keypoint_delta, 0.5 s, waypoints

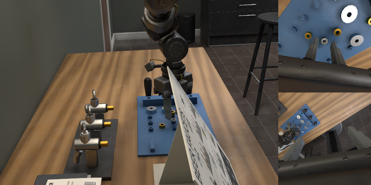R 98 41 1326, 0 100 0, 36 0 93, 110. L 78 509 1003, 0 100 0, 80 0 60, 31. Camera 552, -2 40 92, 100 5 0

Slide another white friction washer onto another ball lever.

R500500500 L500511500485500489514500511
